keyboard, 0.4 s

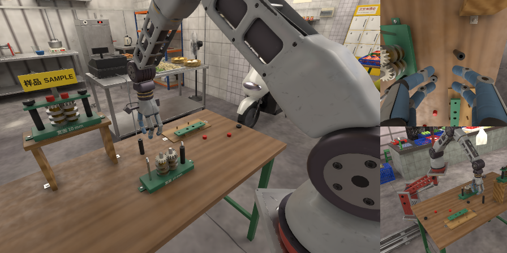R -170 395 669, 2 100 0, -64 1 77, 34, tips 18 -25 146, 18 25 146, -18 24 146, -18 -25 146. Base. Camera 516, -1 49 87, 100 2 0

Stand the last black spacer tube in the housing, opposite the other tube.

> a37 f16 w17
